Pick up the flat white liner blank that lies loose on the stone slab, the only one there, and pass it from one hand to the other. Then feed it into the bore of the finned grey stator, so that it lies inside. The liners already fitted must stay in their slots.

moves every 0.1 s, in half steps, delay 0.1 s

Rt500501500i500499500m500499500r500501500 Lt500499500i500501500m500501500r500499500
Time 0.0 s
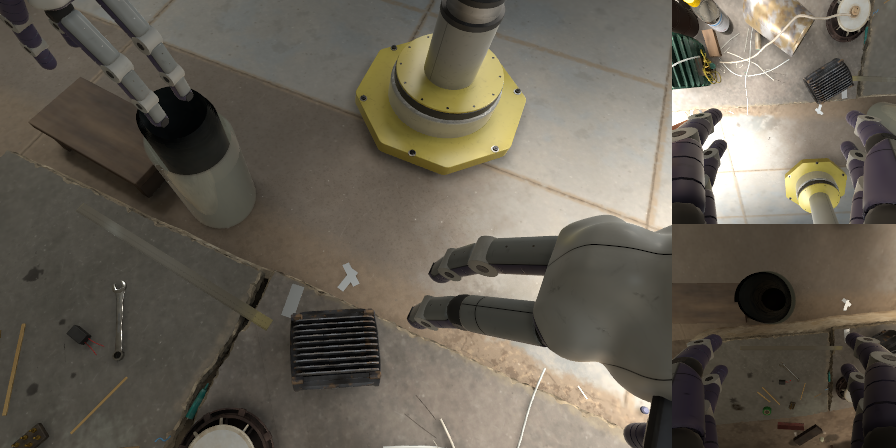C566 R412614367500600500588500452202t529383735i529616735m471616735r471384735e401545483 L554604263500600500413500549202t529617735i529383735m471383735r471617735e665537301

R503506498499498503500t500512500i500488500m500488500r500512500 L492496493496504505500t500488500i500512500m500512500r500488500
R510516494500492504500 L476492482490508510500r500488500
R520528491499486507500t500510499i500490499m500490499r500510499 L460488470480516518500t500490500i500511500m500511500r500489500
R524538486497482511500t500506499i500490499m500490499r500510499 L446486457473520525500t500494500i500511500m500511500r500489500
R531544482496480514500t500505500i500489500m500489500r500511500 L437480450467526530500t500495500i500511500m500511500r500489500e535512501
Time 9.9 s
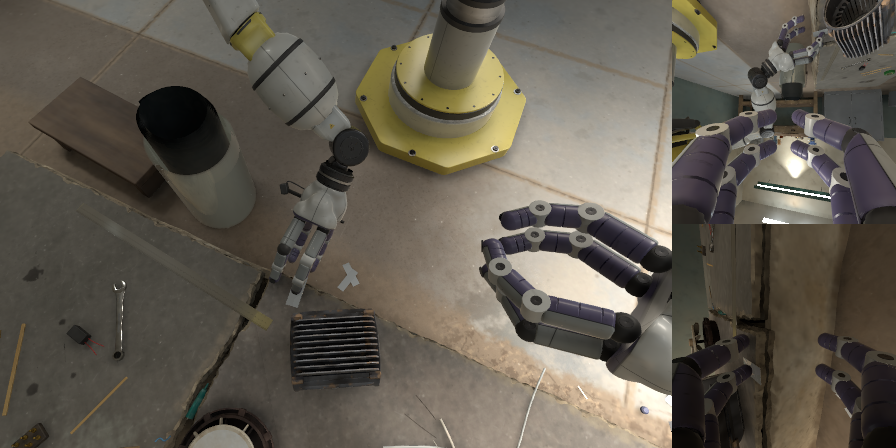C566 R477732324462563432518577561113t529431734i529569734m471569734r471429735e436608441 L559620296428537559437500423024t529525734i529475734m471475734r471525734e697636322

R504504519
R502498512497500502500r500508499
R501488506489500504500t500505500i500495500m500495500r500504500
R499474498479500507500t500512500i500488500m500488500r500498500
R495462491467500512500t500512500i500488500m500488500e495552528
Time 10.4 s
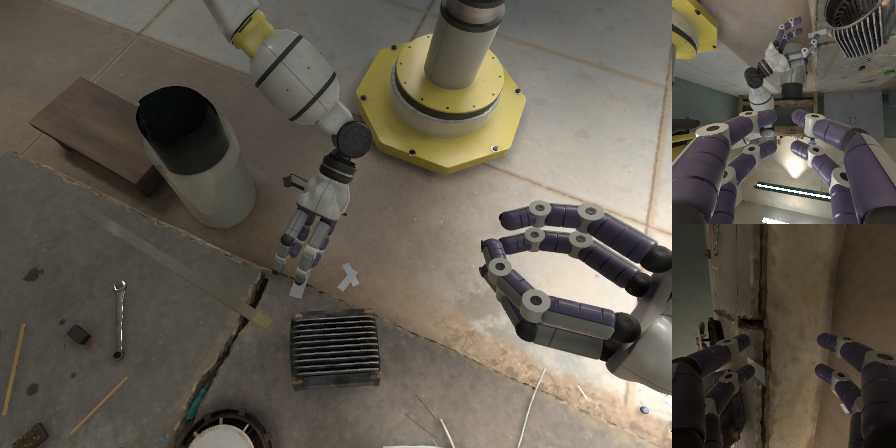C566 R479730327462558428517581557107t529434734i529567734m471567734r471434734e435609443 L559620296428537559437500423024t529525734i529475734m471475734r471525734e697636322

R494462490461500513500t500512500i500488500m500488500r500496500e500568532
R496472493461502513500t500512500i500488500m500488500
R499478494471500510500t500512500i500488500m500488500
Rt500512500i500488500m500488500
Rt500512500i500488500m500488500
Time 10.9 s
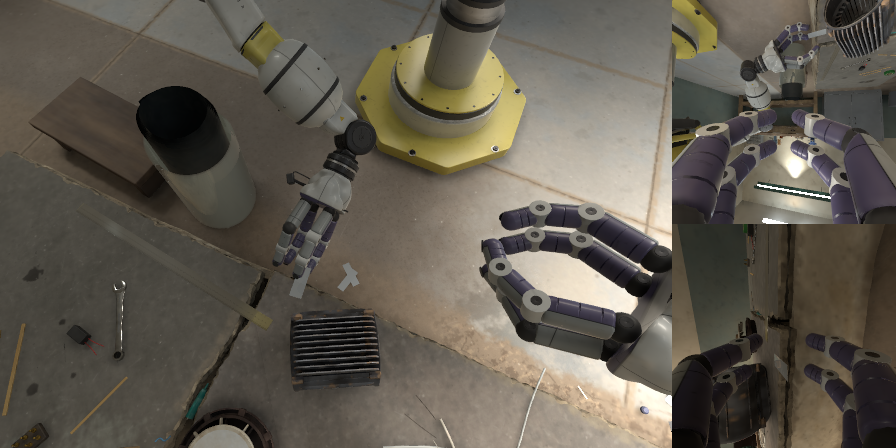C566 R478721325458535416511594534066t529455735i529547734m471547734r471429734e435621447 L559619296428537559437500423024t529525734i529475734m471475734r471525734e697636322

Rt500512500i500488500m500488500
R500500500498500501500t500512500i500488500m500488500
Rt500510500i500488500m500488500
Rt500505500i500495500m500495500
Rt500503500i500495500m500495500
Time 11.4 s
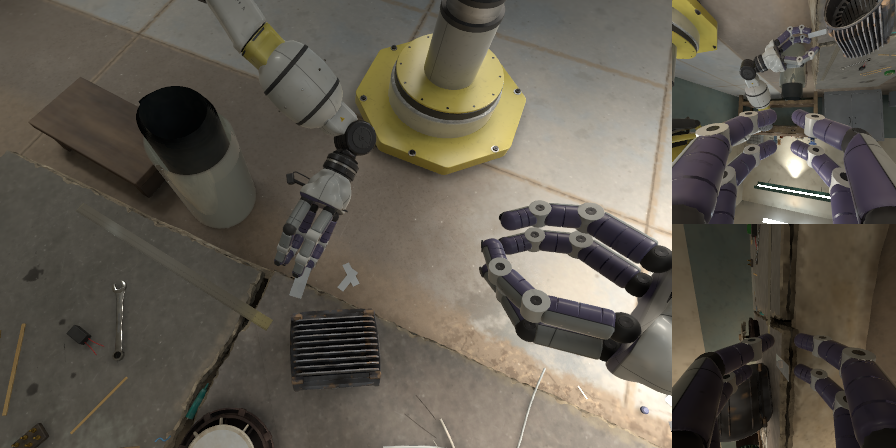C566 R478721325457533416510594532032t529473735i529530735m471530735r471429734e435621448 L559620296428537559437500423024t529525734i529475734m471475734r471525734e697636322

Rt500505499i500493498m500493498r500510500
Rt500501500i500498500m500498500r500502500
Rr500512500
Rr500512500
Rt500499500r500512500
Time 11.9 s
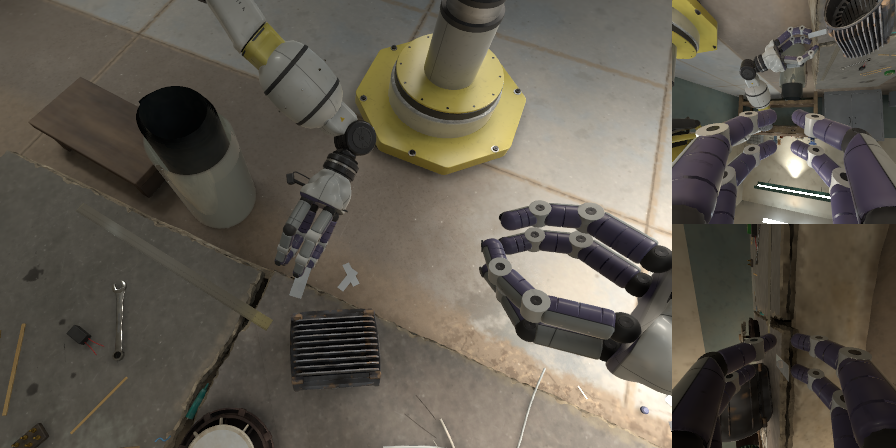C566 R478721325457533416510594532023t529476734i529525734m471525734r471438735e435621448 L559619296428537559437500423024t529525734i529475734m471475734r471525734e697636322

Rr500512500
Rr500512500
Rr500512500
Rr500512500
Rr500512500
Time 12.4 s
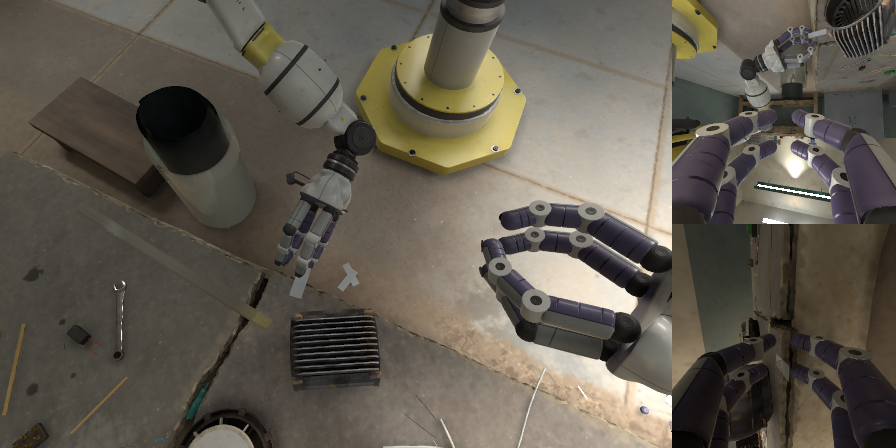C566 R478721325457533416510594532024t529476734i529525734m471525734r471458735e435621448 L559619296428537559437500423024t529525734i529475734m471475734r471525734e697636322

Rr500512500
R499502498498500501500t500503500i500497500m500497500r500512500
R501502497490500503500t500501500i500499500m500499500e506528510
R502504496484500504500t500506498i500491497m500491497r500507497e511548519
R503506498481500506500t500501500i500498500m500498500r500503500e516556523
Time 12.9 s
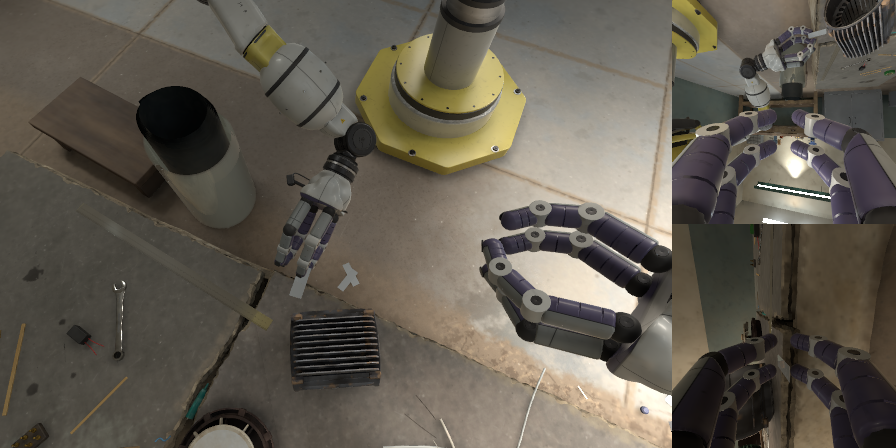C566 R478721324457530415509595529020t529477734i529523734m471523734r471475735e436623448 L559620296428538559437500423024t529525734i529475734m471475734r471525734e697636322

R502502499482500505500t500501500i500499500m500499500r500503500
R501500502489498504500t500503500i500496499m500496499r500507499e507526512
Rt500499500i500501500m500501500r500499500
Rt500498501i500502501m500502501r500500501
Rt500499501i500502501m500502501
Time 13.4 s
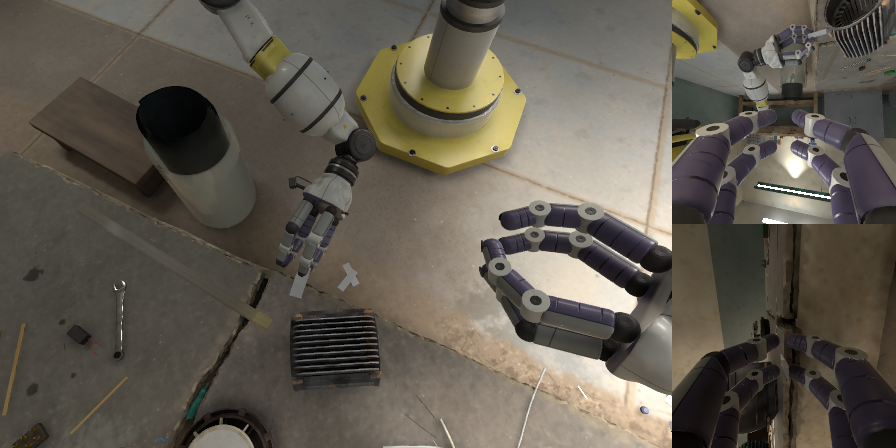C566 R478721324456520412506598520012t529481734i529518733m471518733r471480733e438632452 L559620296428538559437500423024t529525734i529475734m471475734r471525734e697636322

Rt500503499i500496499m500496499r500505499
Rt500501500i500499500m500499500r500501500
Rt500503499i500495499m500495499r500506498
Rt500499500i500501500m500501500r500501500
Rt500503499i500496499m500496499r500505498
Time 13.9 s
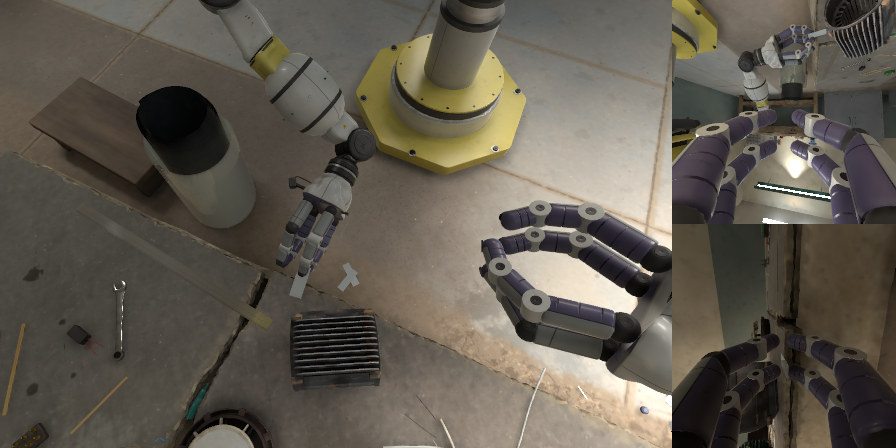C566 R478721324457520412505598520011t529481734i529518733m471518733r471482734e438632452 L559620296428537559437500423024t529525734i529475734m471475734r471525734e697636322

Rt500503501i500498501m500498501r500502501
hold
Rt500503501i500498502m500498502r500501502
Rt500505501i500496501m500496501r500504501
Rt500505500i500495500m500495500r500505500
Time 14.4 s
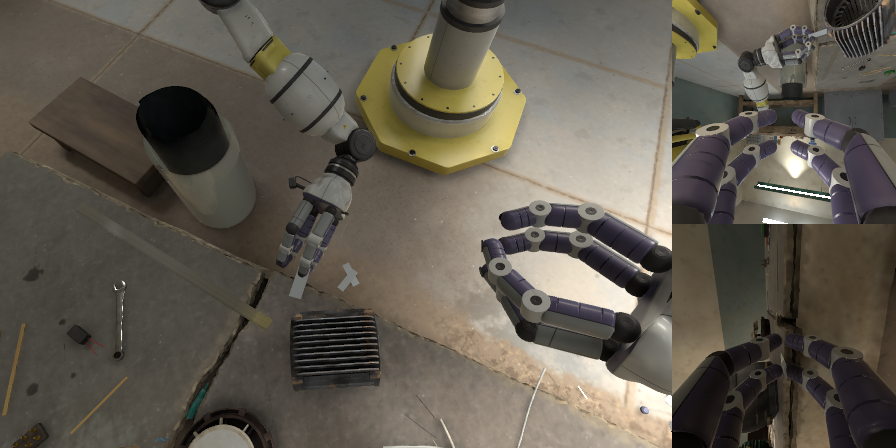C566 R478721324457520412505598520005t529485735i529515734m471515734r471485734e438632452 L559620296428537559437500423024t529525734i529475734m471475734r471525734e697636322

Rt500506500i500494500m500494500r500506500
R501496502t500506499i500494499m500494499r500506499
R502486508t500506499i500493499m500492499r500507499
R505472518t500505498i500493497m500493497r500507497
R509456527t500508497i500488495m500487495r500513495
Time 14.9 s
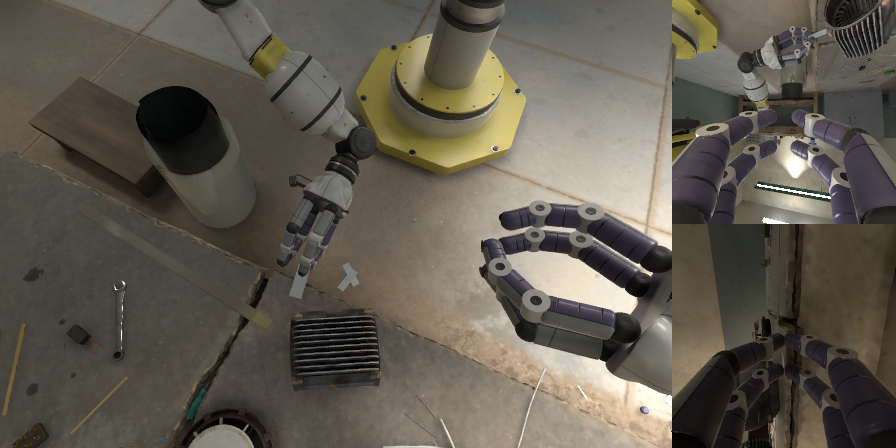C566 R478719325457520412505598520000t529490736i529512736m471512737r471487737e437632452 L559620296428537559437500423024t529525734i529475734m471475734r471525734e697636322

R513440534501500497500t500512494i500482492m500482492r500518492
R517422541502498492500t500513494i500482492m500481491r500519491e452452516
R516418539503494485500m500481492r500519492e442440524
R515428526502488476500t500512495e438438533
R513448511503486469500
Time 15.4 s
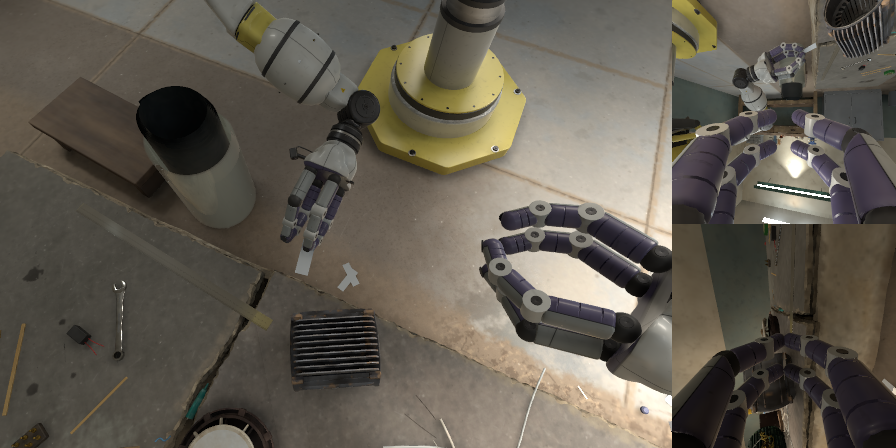C566 R482702335462526411513597523000t529491735i529511736m471512736r471488736e427621456 L559619296428537559437500422024t529525734i529475734m471475734r471525734e697636322

R514460504505484468500
R514458504505482468500
R511458503505482465500
R511458503505482465500
R514460504505482465500e452446553
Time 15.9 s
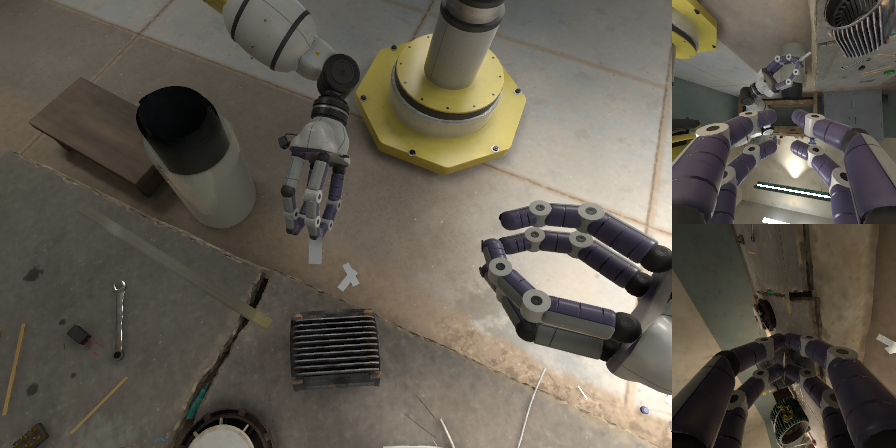C566 R486691336483539409537588531000t529491735i529511736m471512736r471488736e412608467 L559619296428537559437500422024t529525734i529475734m471475734r471525734e697636322

R514460504505482465500
R512460505507480464500
R511462503507480464500 L497504502
R511460503505480465500 L491510508
R512460505505482465500 L483518514
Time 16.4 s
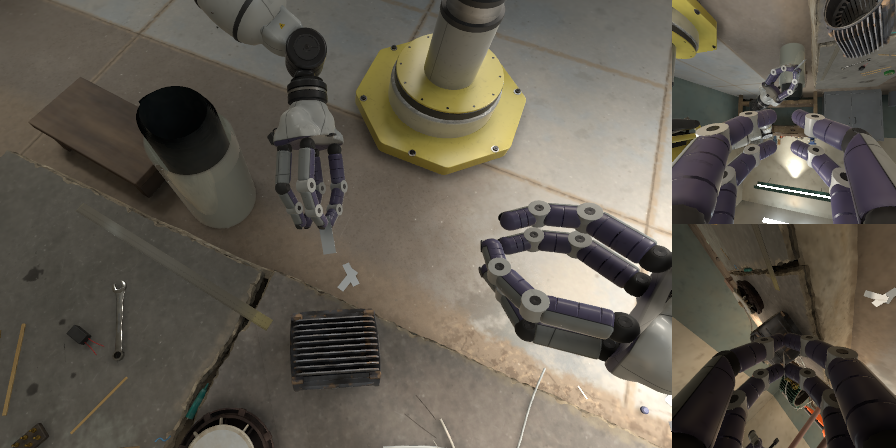C566 R491682337509545411556571542000t529491735i529511736m471512736r471488736e402597480 L559620296428537559437500423024t529525734i529475734m471475734r471525734e697636322

R512462505505482465500 L475526521
R513462502507480464500 L469532527
R511464503507480464500 L464536530
R510460501505482465500 L461540533
R511464503506482467500 L463542532
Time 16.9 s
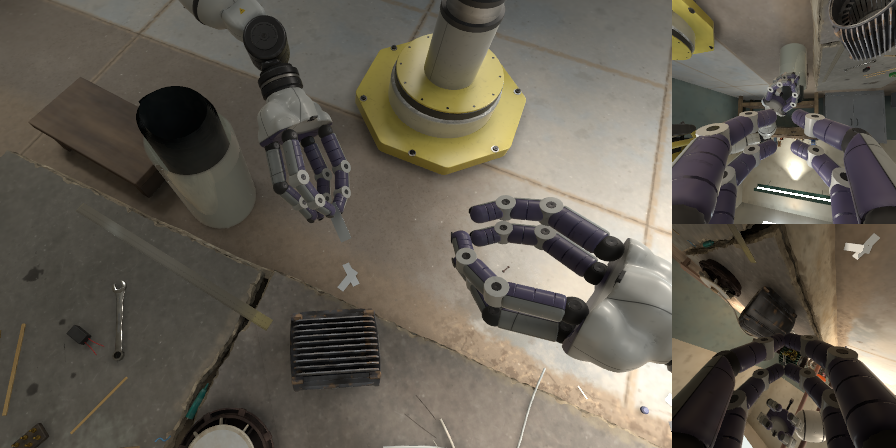C566 R496672338536543417568549555000t529491735i529511736m471512736r471488736e396591491 L551628302429538559436500423024t529525734i529475734m471475734r471525734e695640324

R513464502505482465500 L461542533
R513462502505482465500 L461540533
R511466503505484465500 L460540532e483532514
R513464502505484465500 L462542531
R513468502506484467500 L462542531
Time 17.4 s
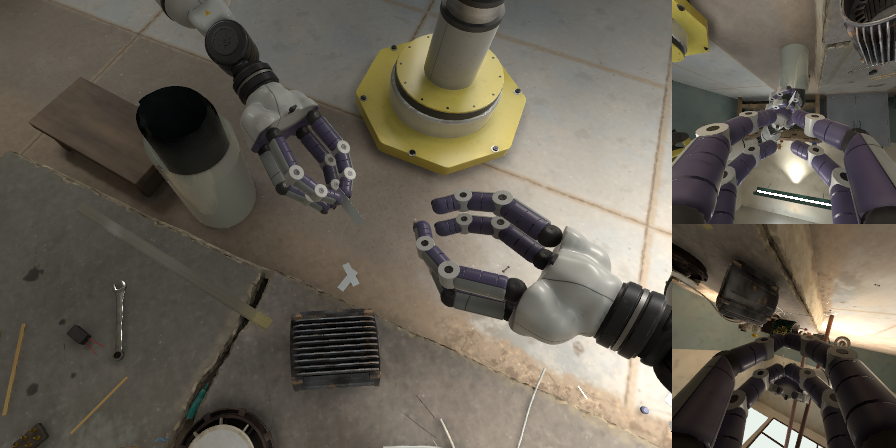C566 R499663339557535425570527566000t529491735i529511736m471512736r471488736e394590495 L542637310429537559436500423024t529525734i529475734m471475734r471525734e691646327

R512466500506484469500 L467536530
R510474501503486473500 L471530526
R509480500502488476500 L475526521
R507486501503492480500 L479522516
R504486500502494487500 L486514512
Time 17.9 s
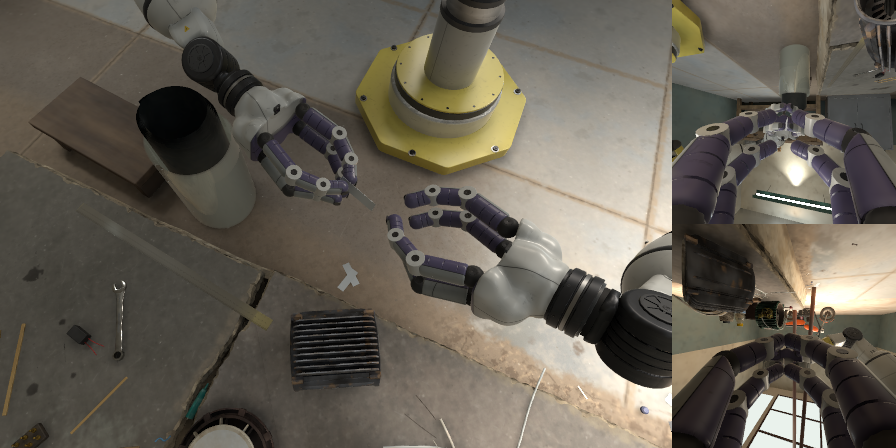C566 R503654340574521436565504576000t529491735i529511736m471511736r471488736e395592494 L533647318429537559436500423024t529525734i529475734m471475734r471525734e687652330

R503492501501496493500 L491508508
R502496499500498496500
L498502501
hold
Rm500482492
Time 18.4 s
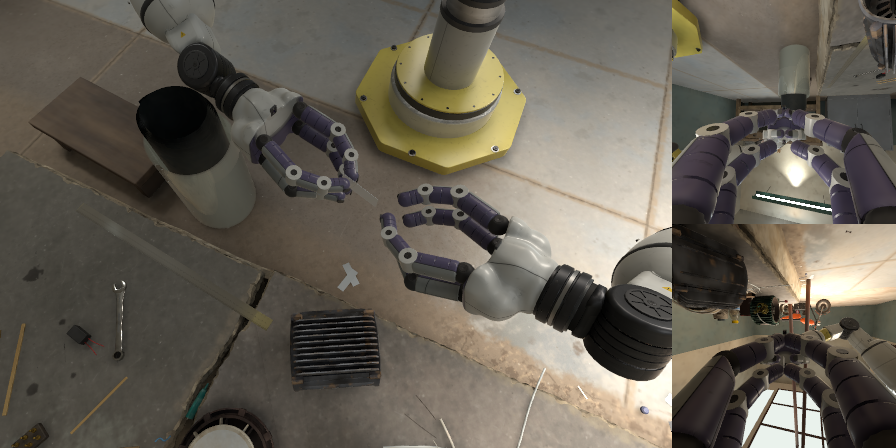C566 R504652340577517438563500578000t529491735i529511736m471511736r471488736e396594493 L531649319428537559437500423024t529525734i529475734m471475734r471525734e686653330

hold
hold
hold
hold
hold
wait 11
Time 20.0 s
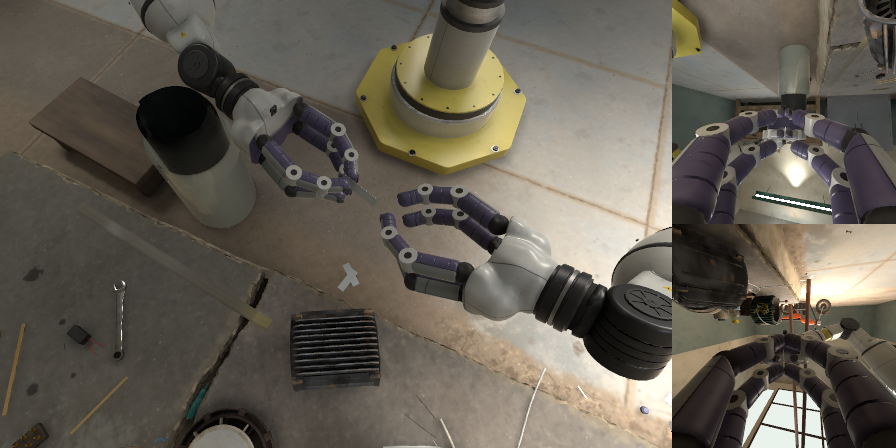C566 R504653340576517438563500578000t529491735i529511736m471512736r471488736e396594493 L531649319428537559437500423024t529525734i529475734m471475734r471525734e686653330

hold
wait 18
L500502500
L494504506501500502500
L484508512503500505500
L476512518506500506500
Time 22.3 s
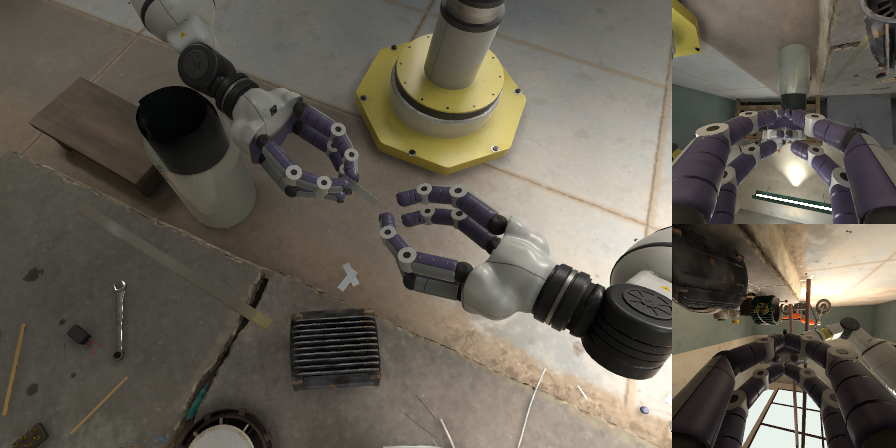C566 R504652340576517438563500578000t529491735i529511736m471512736r471488736e396594493 L530649320428537559437500423024t529525734i529475734m471475734r471525734e686654331

L472516520507500508500t500496500i500504500m500504500r500496500
L472514520507500508500
L476512518504500507500t500496500i500504500m500504500r500496500
L480508514503500505500t500496500i500504500m500504500r500496500
L485506511502500503500t500496500i500504500m500504500r500496500e485516513
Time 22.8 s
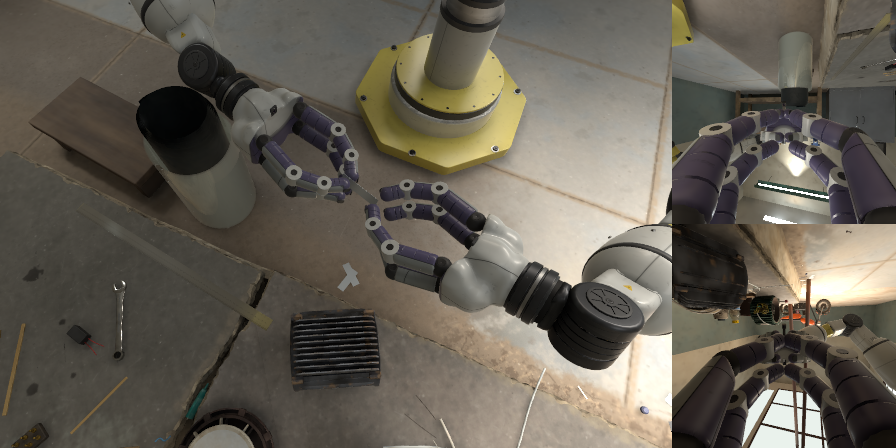C566 R504652340576517438563500578000t529491735i529511736m471512736r471488736e396594493 L524652324426529561436500423015t529520734i529480734m471479734r471521734e681659334

L494504506t500496500i500504500m500504500r500496500
Lt500496500i500504500m500504500r500496500
Lt500496500i500504500m500504500r500496500
L501500497t500496500i500504500m500504500r500496500
Lt500496500i500504500m500504500r500496500
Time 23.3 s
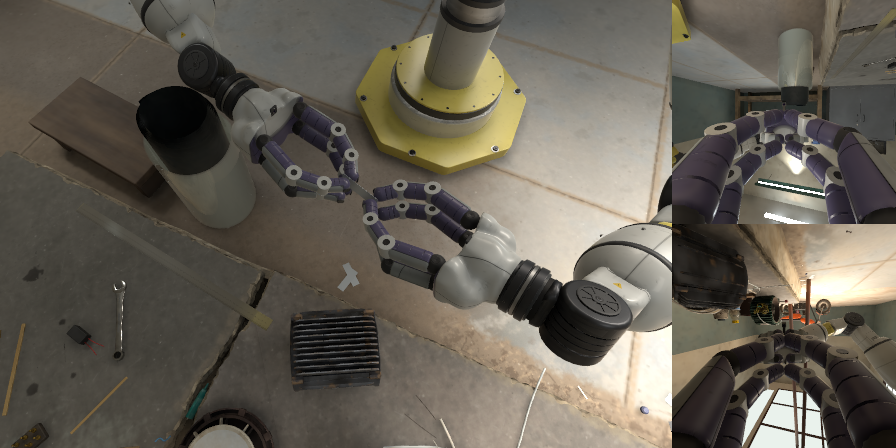C566 R504653340576517438563500578000t529491735i529511736m471512736r471488736e396594493 L522653326426528561436500423002t529513734i529486734m471486734r471514734e679662336

Lt500496500i500504500m500504500r500496500
Lt500499500i500501500m500501500r500499500
Lt500496498i500507497m500507497r500493497
Lt500493497i500512495m500512495r500488495
Lt500491496i500514494m500515494r500485494
Lt500491496
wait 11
Rt500507496i500487494m500487493r500513493
Rt500496498i500500497m500499496r500501496
Rt500487499i500511498m500510498r500490498
Rt500487500i500513500m500512500r500488500
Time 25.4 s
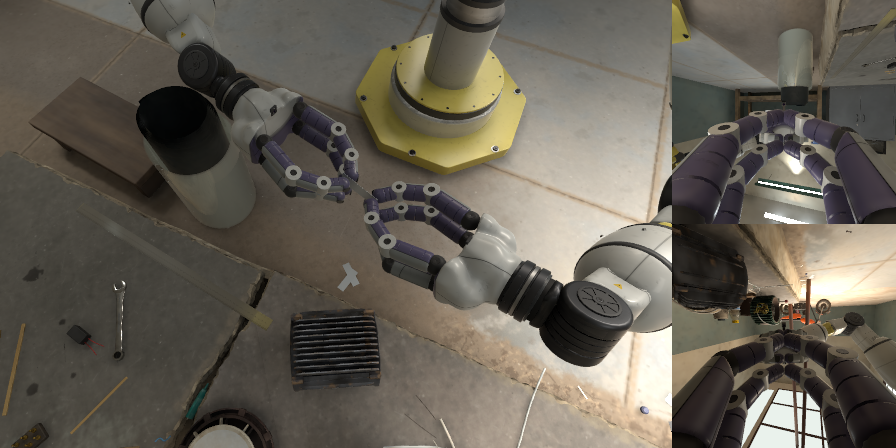C566 R504653340576517438563500578000t529489735i529511735m471512735r471488735e396594493 L522653325426528561436500423000t529510734i529489734m471488735r471512735e679661336

Rm500511501r500489501
Rm500505500
Rm500501500r500499500
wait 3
R499500503
hold
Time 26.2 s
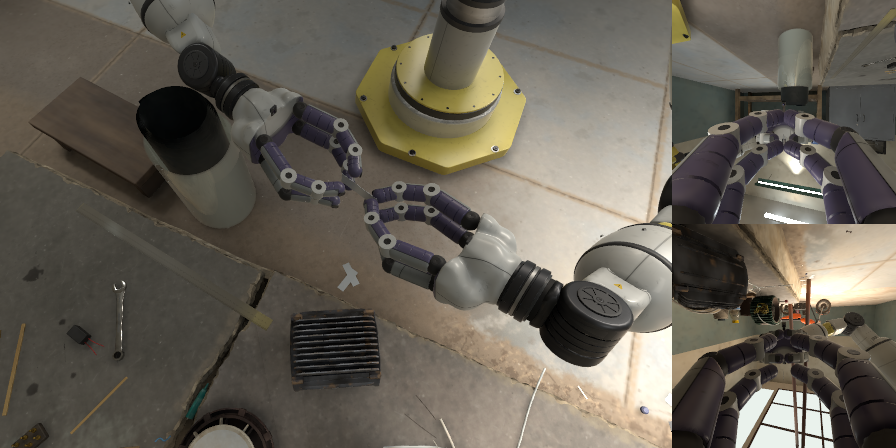C566 R504653340576517438563500578022t529476735i529523735m471524735r471476734e396594493 L522653325426528561436500423000t529510734i529489734m471488735r471512735e679661336

R492500507
R483500514 L502500499
R467500528 L508504493499498498500
R455498539 L514510485500494496500
R446492551 L525520472498486492500
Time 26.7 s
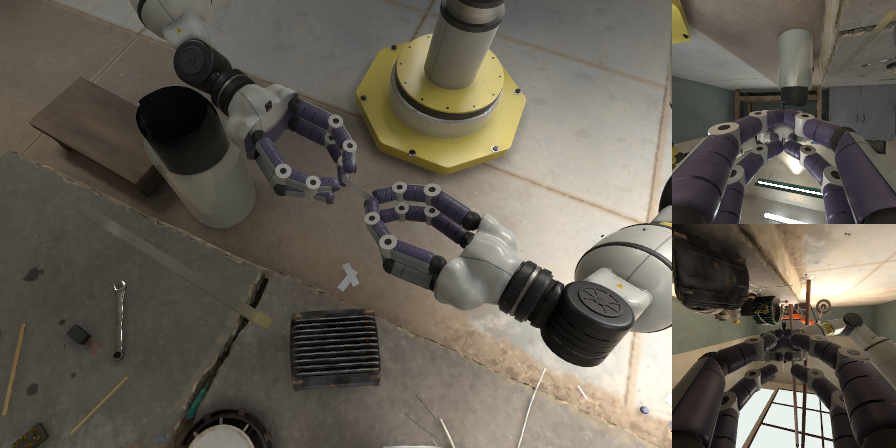C566 R500653343576518437563500577022t529476735i529523735m471524735r471476734e394593497 L523653325426529561437500423000t529510734i529489734m471488735r471512735e680661336

R435484560500500500500 L536528461496480489500
R428476568e478460575 L551538448494474485500
R433468568t500497500i500504500m500503500r500497500 L558546440495470482500
R435462567t500491500i500509500m500509500r500491500 L564552431494468481500
R438460565 L563550432493468479500e579466513
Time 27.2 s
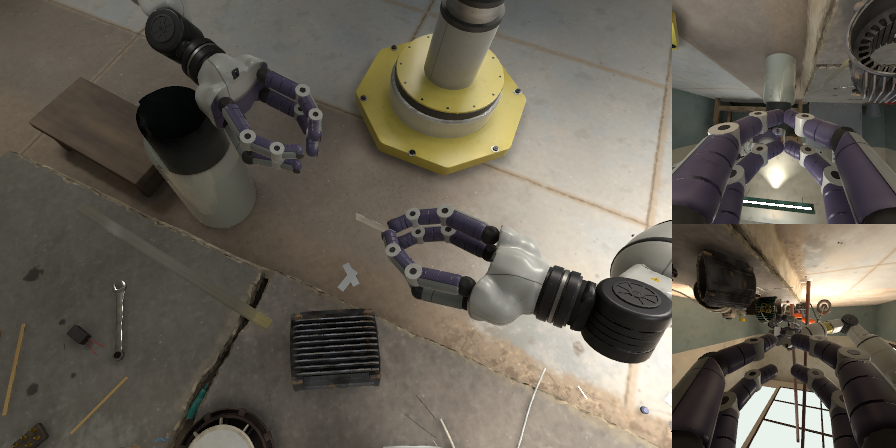C566 R486649357575518436565500576022t529476735i529524735m471524735r471476734e389586516 L531660315420538547450503414000t529510734i529489734m471488735r471512735e696657338

R442462563 L563552432493468479500
R448464557i500502500 L563552432493468479500
R456470548 L563552432493468479500
R464476539 L561552433493466479500
R471480530e500480525 L557560431493466476500
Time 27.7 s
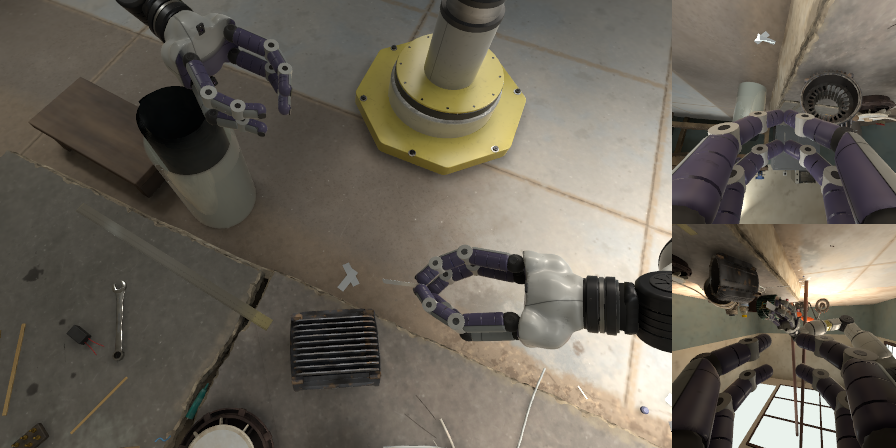C566 R470639374575518436565500576040t529467735i529532735m471533735r471467734e386578535 L549676294419555519480504402000t529510734i529489734m471488735r471512735e715647341

R480486521e500482516 L549564436493468479500
R490492510 L528574445495472482500
L505580460495480487500
L484572477495488491500
L477560488
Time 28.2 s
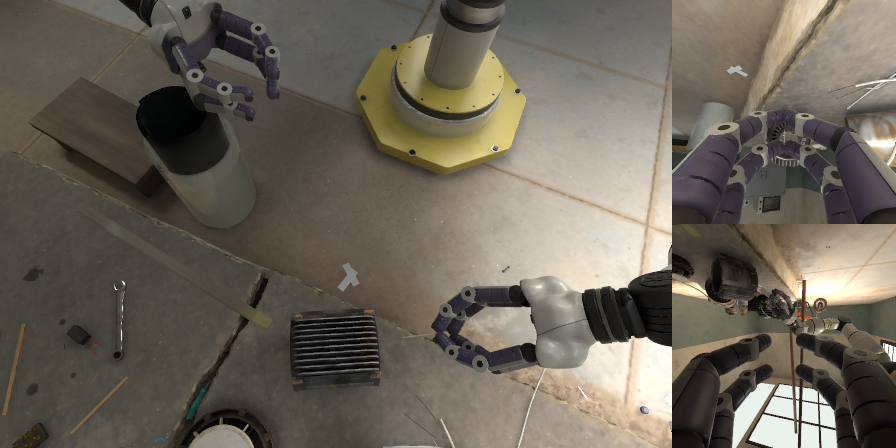C566 R465636379576518437564500577040t529467735i529533735m471533735r471467734e386575540 L559694278427568497505501400000t529510734i529489734m471488735r471512735e721643343

L477546497
L481532499499498498500
L489518501
L496508500
hold
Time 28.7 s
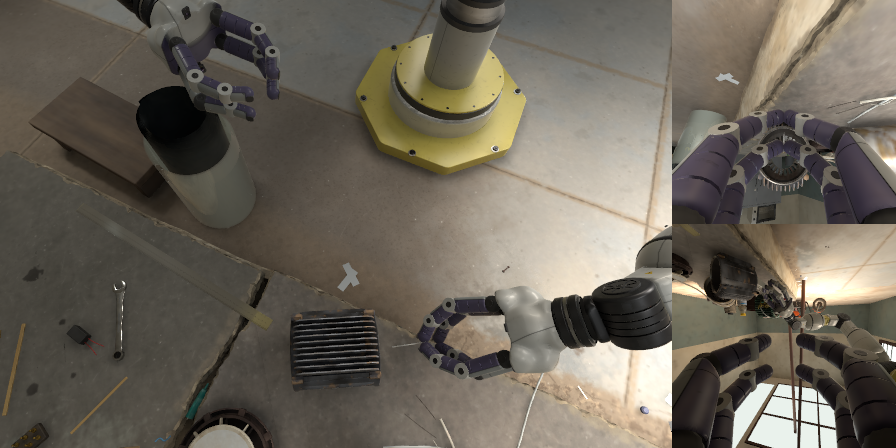C566 R465636379576518437563500577040t529467735i529533735m471533735r471467734e386575539 L555705277428569495507500400000t529510734i529489734m471488735r471512735e715649343

L498500501
hold
hold
hold
hold
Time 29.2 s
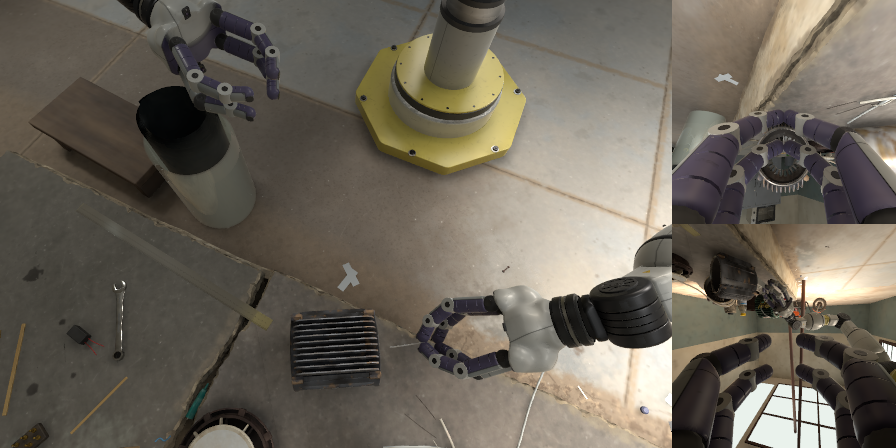C566 R465636379576517437564500577040t529467735i529533735m471533735r471467734e386575539 L554705277428570494508500400000t529510734i529489734m471488735r471512735e715649344

hold
hold
hold
hold
hold
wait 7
